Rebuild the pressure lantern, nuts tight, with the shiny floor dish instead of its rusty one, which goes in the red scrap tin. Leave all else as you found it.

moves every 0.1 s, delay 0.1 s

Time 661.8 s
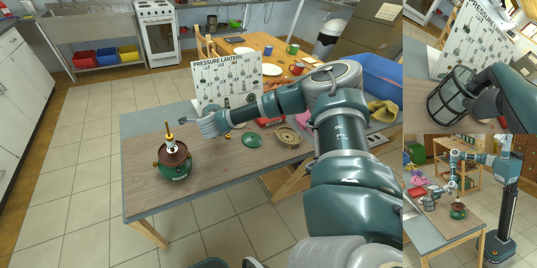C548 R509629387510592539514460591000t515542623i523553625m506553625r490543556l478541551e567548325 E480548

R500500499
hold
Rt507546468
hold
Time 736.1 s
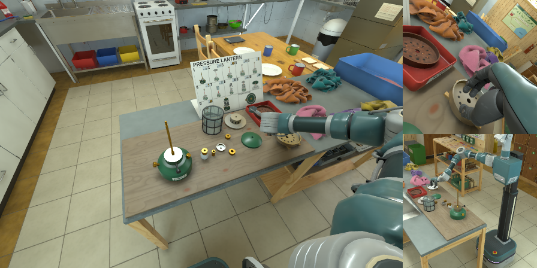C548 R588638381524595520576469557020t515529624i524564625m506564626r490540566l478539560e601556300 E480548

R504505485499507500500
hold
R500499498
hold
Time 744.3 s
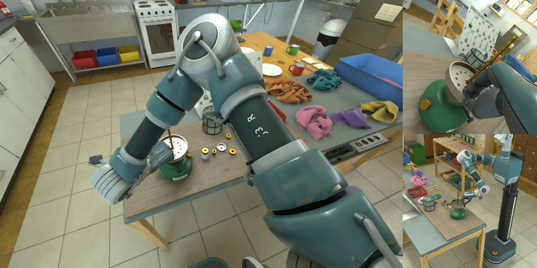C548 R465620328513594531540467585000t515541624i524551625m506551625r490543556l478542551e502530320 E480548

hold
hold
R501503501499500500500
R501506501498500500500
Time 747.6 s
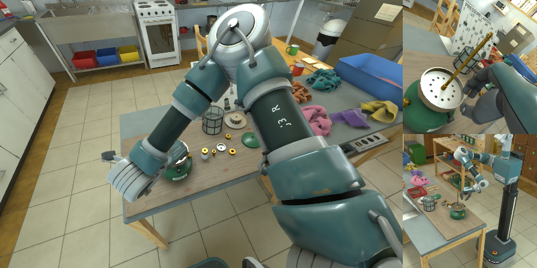C548 R475614326510595529539470587016t515531624i523563626m506562626r490540566l479539559e516526324 E480548

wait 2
R500500499
hold
Rt500499500i500502500m500500499
Rt500490502i500512502m499493494
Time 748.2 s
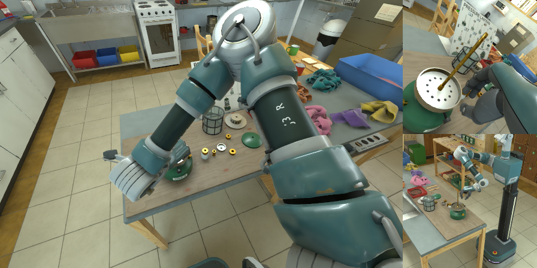C548 R476613326510595529539470587016t515531624i523563626m506562626r490540566l479539560e517526324 E480548

Rt500475502i497528502m499482476
Rt500463500i494536499m500481459
Rt500466497i494530496m501490459
Ri494516495
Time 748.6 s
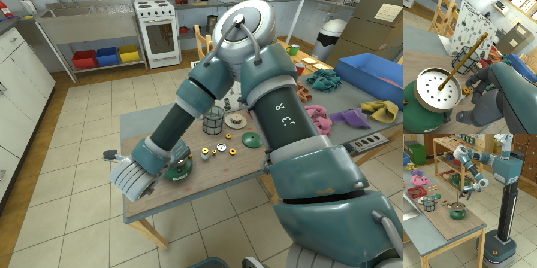C548 R476613326510595528539470587043t515509627i521589628m505544601r490540566l479539560e517526324 E480548

Rm501501490
Rm500501496
Rm500500498
R502501500500499500500t500507501i500498500
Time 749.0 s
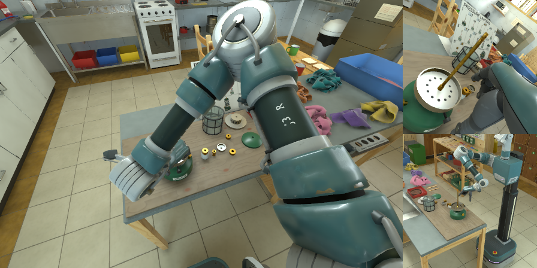C548 R476613326510595529539470587069t515488623i515601625m506543575r490540566l479539560e517526324 E480548

R509505504499497502500t500513501i500492500
R520510511498495505500t500516501i500490500
R533515518497493507500t500513500
R542520523496491509500t500513500i500492499e576512507
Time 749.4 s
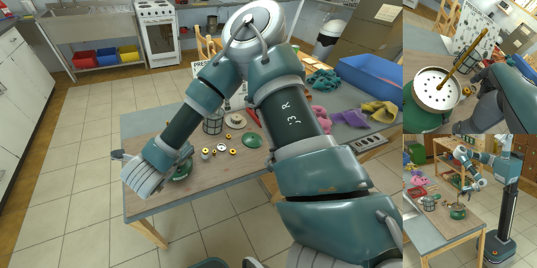C548 R480615328506596527536472589053t515500624i515592626m506543574r490540566l479539560e524526326 E480548

R546523525495490511500t500514500i500489500e592519500
R547524525495489511500t500512500i500488500
R546523525496489510500t500504500i500489500
R543522524496489510500t500502500i500495500e590524467
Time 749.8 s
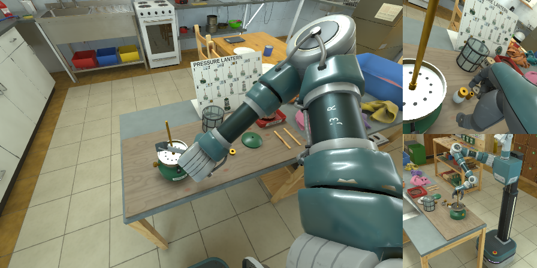C548 R497624338489597520527484595031t515516624i515581626m506543574r490540566l479539560e557531325 E480548

R544522525496490510500t500501500i500497500e594536454
R550525527496489511500t500502500e591546439
R552526528496488512500t500504499i500493499m500500499l500500499e574545435
R549524527496489511500t500501500i500499500m500501500e551535445
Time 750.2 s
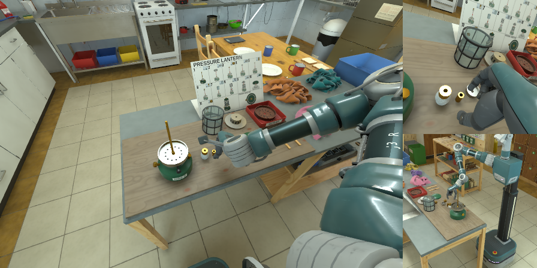C548 R514634349473596510514493599026t515518624i515575626m506543574r490540566l479539560e593544308 E480548

R540519523497491509500m500501500e530522464
R528513518498494507500m500500501e515512480
R518507511499496504500i500501500l500500501e507506490
R508503505e504503495
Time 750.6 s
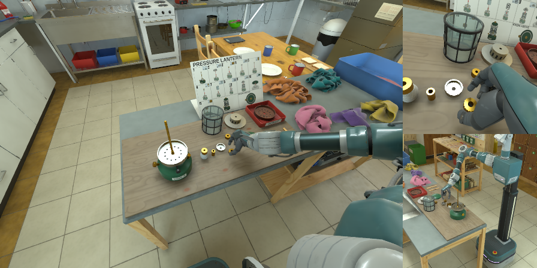C548 R529642357460592501502499600025t515519624i515574625m506544574r490540566l479539559e606554293 E480548

hold
R500499499
hold
hold
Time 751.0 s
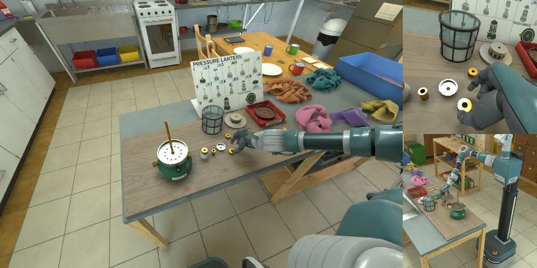C548 R532643359458591500499500600025t515519624i515574625m506543575r490540566l479539560e607555291 E480548

R500508498
R500515498500500501500t500503500i500497500
R500518499t500509500i500492500
R500515499t500502500i500498500
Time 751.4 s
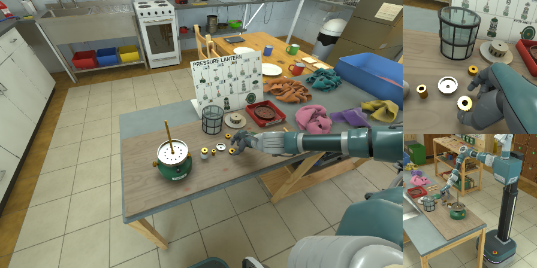C548 R533646359458591500499500600024t515519624i515574625m506543575r490540566l479539560e607556292 E480548

R500508499t500506499i500494499m500500499r500500499l500500499
R499502498t500499500i500496500m500501500r499500500e500505498
Rt500498500m500501500e501506497
Ri500497500m500500501r500500501
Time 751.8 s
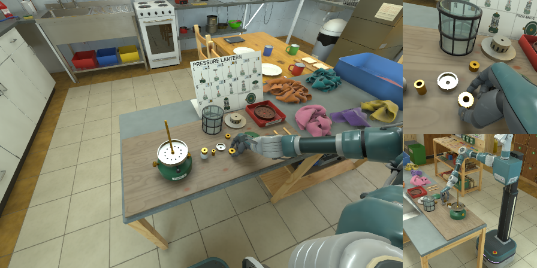C548 R533650360457590500499500600016t515525624i515567625m506544574r490540565l479539559e606557294 E480548

Rt500504500i500496499m500500499r500501500
Rt500510498i501491497m500500497r500501497l501501498
Rt501515497i502488496m500500497r500500497
Rm500500497r500500497l501501497
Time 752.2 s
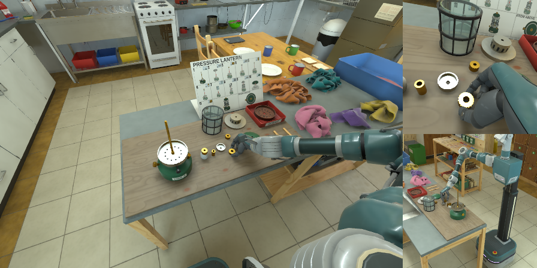C548 R533650359457590500499500600014t515525624i515564625m506544574r490540566l478539559e606559293 E480548

R499499500m500500497r500500497
R499489500i501490497m500500497l500500498
R497476500m500500497r500500497l500500498
R489462496500498500500t501508498i501493498m500500497l500500498e508495485
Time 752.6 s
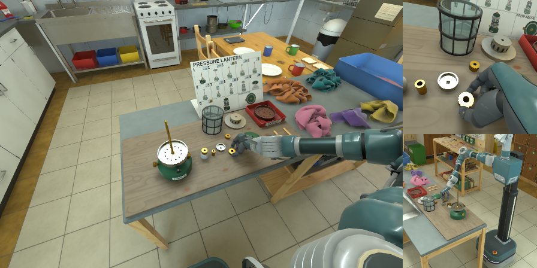C548 R533649359457590499499500600012t515526624i516563624m506544569r490541561l479540556e607558293 E480548

R479454492500495500500t500504499i500497499m500500497r500501497l500501498e507497488
R466450490500492500500t500506499i500495499m500500497l500501498
R456448489501490500500t501508499i501493499m500500497r500501498l500501498
R451448487500489500500t501509498i501491498r500501498l500501498
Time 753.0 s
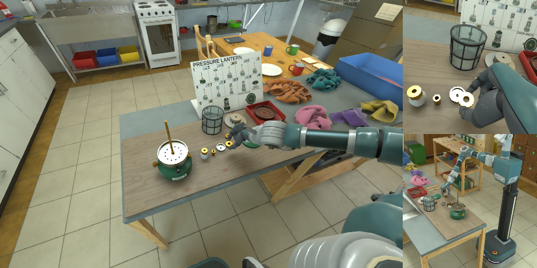C548 R525632357457590497494500600013t515526624i515564625m507544566r490541558l478541553e609556289 E480548

R450448486500489500500t501510498i501489497m500501498
R451448486500489500500t501511497i501488496r500501499
R451447487500489500500t502512497r500501499
R451447487500489500500t501514497i502486496e478477526
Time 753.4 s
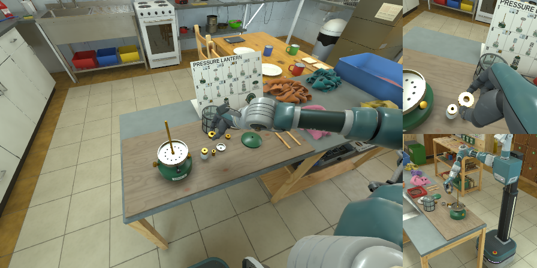C548 R508613352458591492480500598012t515527624i515564625m507545563r490542557l478542551e604552296 E480548

R451448487500489500500i502487496e475473526
R455452487500490500500e474474523
R461458488500492500500e475478519
R471468491500494500500
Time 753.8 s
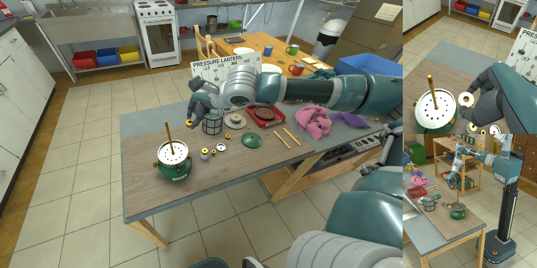C548 R488592347460591485465500594012t515527624i515564625m507545563r490543556l478542551e594542307 E480548

R480478494500495501500
R490489496
R496496498
hold
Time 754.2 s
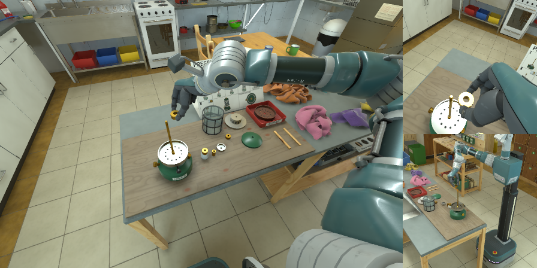C548 R478580344462591482457500590012t515527624i515564625m507545563r490543556l478542551e588536311 E480548

hold
hold
hold
R490501495
R481502492
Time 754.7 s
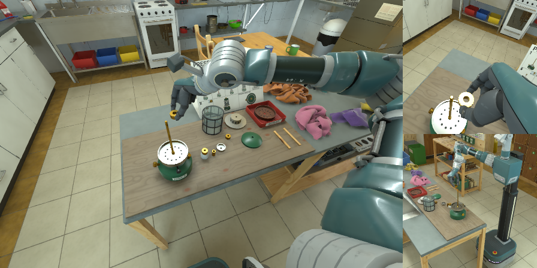C548 R477580344461590482457500590012t515527624i515564625m507545563r490543556l478542551e588536311 E480548

R479504491
R485505494
R493507496t502512497i502489497
R498510497t501507498i501493498
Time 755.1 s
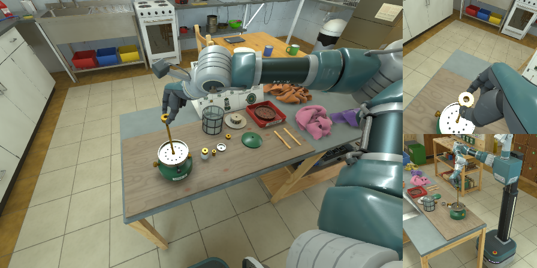C548 R471582342462590482457500590012t515527624i515564625m507545563r490543556l478542551e583535315 E480548

R499513498t501506499i501495499m500500501
R499517499r500500501l501500501
R499527499m500499502e497508503
R499538498l501499501
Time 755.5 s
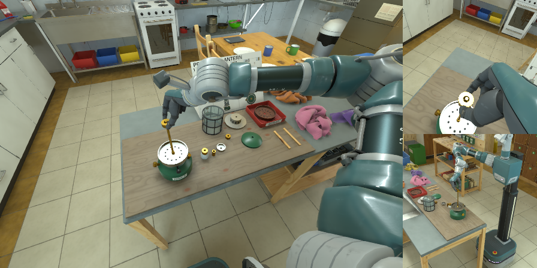C548 R470589341461590482457500590013t515527624i515565625m507545563r490543557l478542551e582538316 E480548

R499545498
R500548499
R500548499
R499545498
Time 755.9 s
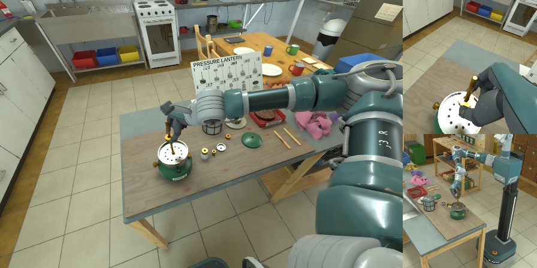C548 R470607341461590482457500590012t515527624i515565625m507544565r490543557l479541552e581545318 E480548

R499536498
R500525499e497511502
R500512499i501493498r500500501
hold
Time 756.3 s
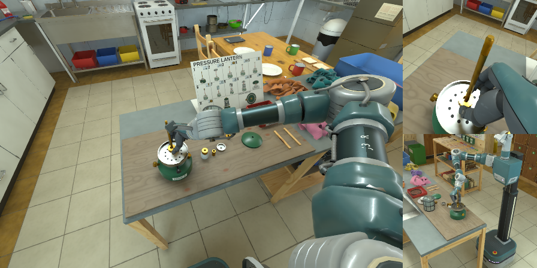C548 R470620341461590482457500590012t515527624i515565625m507544565r490543557l479541552e579552319 E480548

R499499499
R499500499500500499500i500494499
hold
hold
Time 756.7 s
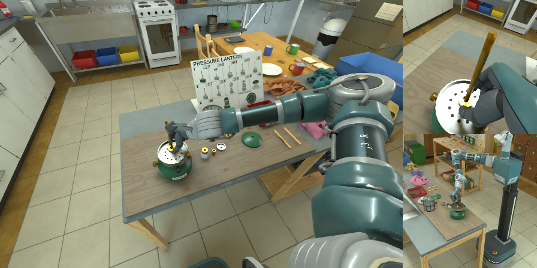C548 R470620341462591482457500590012t515527625i515565625m507544565r490543558l479541552e578552320 E480548

R500500499
R500501499
R500504499
R500505498
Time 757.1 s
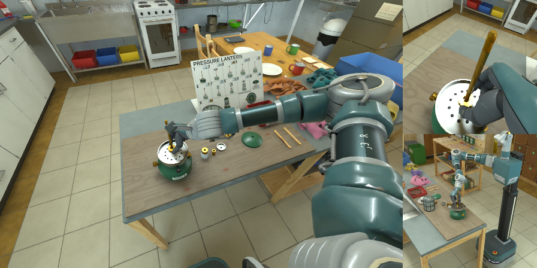C548 R470621341462591482457500590012t515527625i515565626m507544565r490543558l479541552e578552320 E480548

R500505498
R499504499
hold
hold
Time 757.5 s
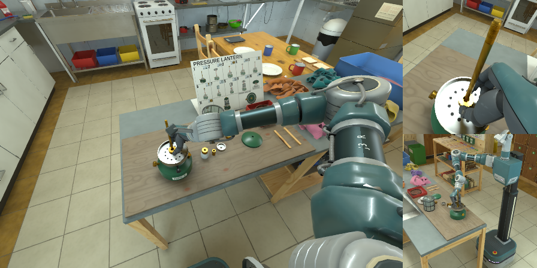C548 R470623341462591482457500590012t515527625i515565626m507544565r490543558l479541552e578553320 E480548

hold
R500501499t500507498i501492498
R500504499t500508498m500501499r499500499
R500505499t500509498i502490498l500501499
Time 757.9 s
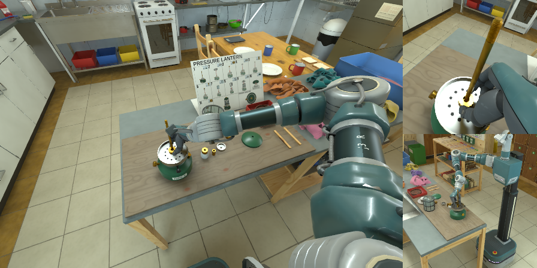C548 R470623341462591482457500590012t515527624i515565626m507544565r490543558l479541552e578553320 E480548

R499504498501502500500r500500498
R499503498500512500500t500510498m500500499
R500503497500525500500t500512497i501489497r500501499
R500503495500540500500t501514496i501488496e478520511
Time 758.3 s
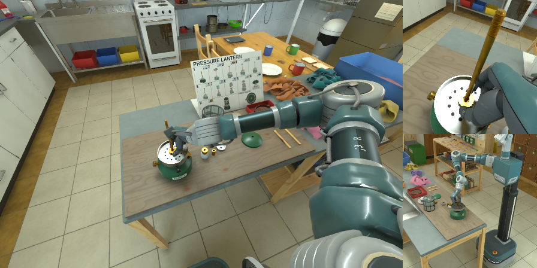C548 R470625342460591486467500594012t515527624i516563626m507545563r490543556l478542551e577556321 E480548

R499503494500550500500t502517495i502485495e458522518
R498503493500557500500t502518495i503483494e440524522
R497503493500560500500t502520494i503482494e425515522
R495503492500562500500e415495519
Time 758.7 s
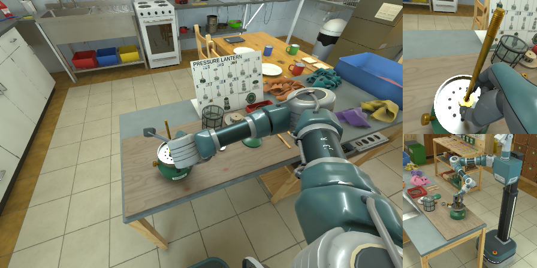C548 R470625341459590511526501596012t515527624i516563625m507545563r490543556l478542551e562564327 E480548

R494502493500562499500e411478511
R494502494500562499500t503519495e417470504
R494502495500562499500
R494502496499562499500
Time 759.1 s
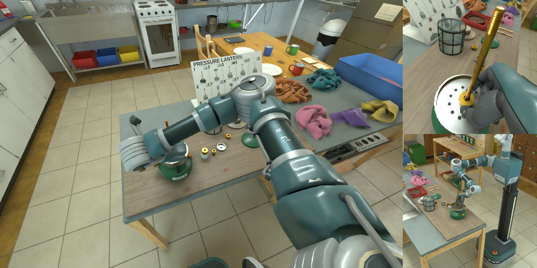C548 R470625340481590538591501542011t514529624i516564626m507545563r490543556l478542551e529558331 E480548

R494502498499562500500
R494502499500562501500
R495502500500562501500
R496502502499562501500e479485494
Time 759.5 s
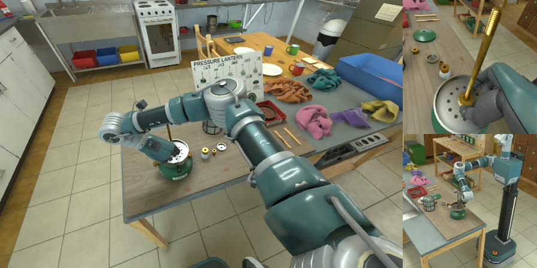C548 R470625340522590537586500448011t515529624i516564626m507545563r490543556l478542551e513559328 E480548

R496502503499562501500e488489496
R497501505501562501500t503520494
R499502505500562501500
R500502505500562501500
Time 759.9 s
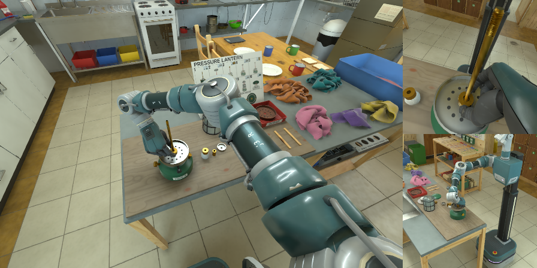C548 R470626341542590507516500401011t515528624i516564626m507545563r490543556l478542551e509557327 E480548

R502502506500562501500
R503502505500562501500
R504502505500562501500
R505502504500562501500
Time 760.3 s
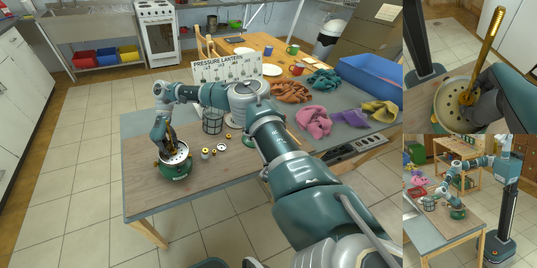C548 R469626341535591476444500417011t516529624i516564626m507545563r490543556l478542551e527561331 E480548

R505502502501562501500t502515496i501484495
R504501501501553501500t500506498i500493498
R503501500500541501500t499500500i500501500
R501501499500524501500t499499500i501501500
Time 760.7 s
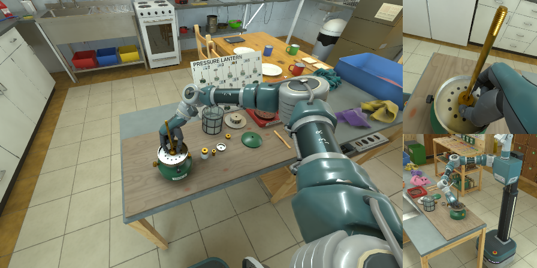C548 R469626342506591459401500485011t517528624i515565626m507545563r490543556l478542551e557558329 E480548

R500501499500510500500t500499500i501502500
Rt500498500i500502500
Rt500496500i500504500m500500501
Rt499493500i499506500m500499505r500500503l500500503
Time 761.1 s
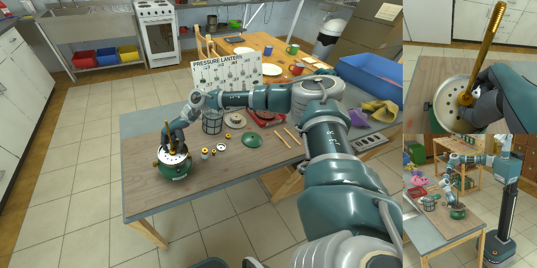C548 R470626342497591458400500506016t516526624i516568626m507545563r490543556l478542551e563557327 E480548

Rt499495500m500500506r500498506l500499503
R500499498500499500500t499498500i499502499m500500506r500496505l501498506
R499499498500489500500m499500506r500498505l500499503
R497499497500477500500t500501500r500500502l500500503
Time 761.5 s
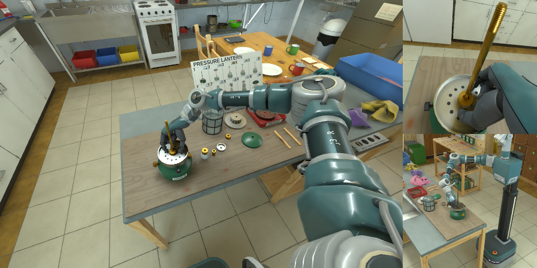C548 R470626342498591458400500506023t515520624i515573626m507544569r490541561l478541555e563557327 E480548

R495500497500460500500m500499504r500500502l500500502
R495500497500447499500m500500502r500500502
R494499496500440499500r500500502
R495499494500438499500r500500502l500499501
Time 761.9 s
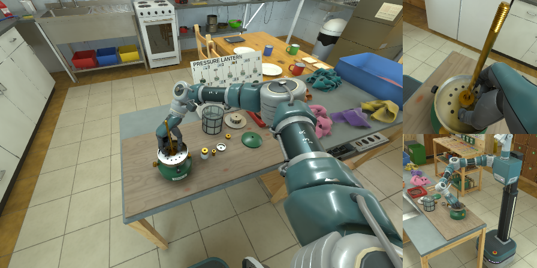C548 R469626341522591464415500447022t515521624i515573625m506543574r490540565l478540558e546560330 E480548

R497498492500438499500
R498498492501438499500
R499498492501438499500l501500501
R500499492501438499500
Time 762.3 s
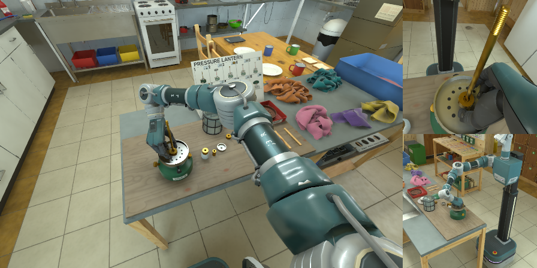C548 R469626340541591494486500401022t515521624i515573625m506544574r490540566l478539559e519561329 E480548

R501499493501439498500
R502499494501439498500
R503500494501438499500e494476498
R504500495500438499500e502474500
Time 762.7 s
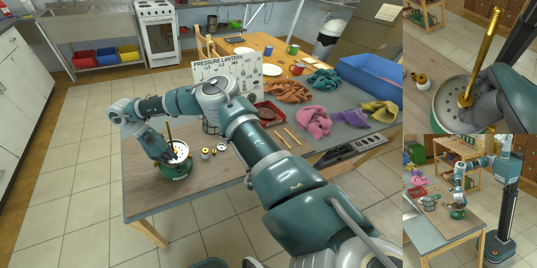C548 R470626339534591525558500418022t515521624i515573625m506544574r490540566l479539560e509556327 E480548

R505499497500439499500
R505498499500440499500
R505500499500440499500
R504499500500439499500
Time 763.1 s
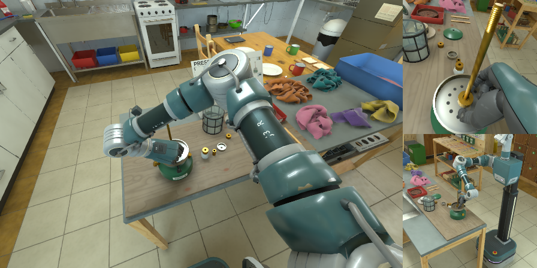C548 R471625340499591542600500503022t515521624i515573625m506544574r490540566l479539560e513545328 E480548

R504499502500439500500
R504499503500439500500e554480502
R503500503500440500500e569493501
R502500503500440500500e590515498
